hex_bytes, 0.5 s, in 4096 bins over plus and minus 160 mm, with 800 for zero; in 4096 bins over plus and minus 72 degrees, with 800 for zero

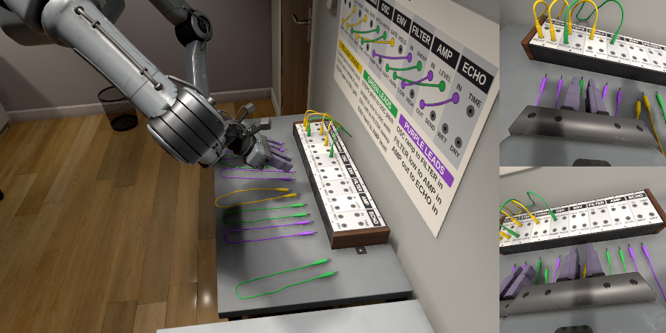R 68 619 769, 80 59 10, 12 0 -99, 16. L 45 671 920, 86 50 10, 12 0 -99, 16. Base. Camera 729, -3 63 78, 100 5 0

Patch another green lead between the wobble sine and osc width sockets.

6DF7F08E97F480080AD39765806858800800800D40800800800
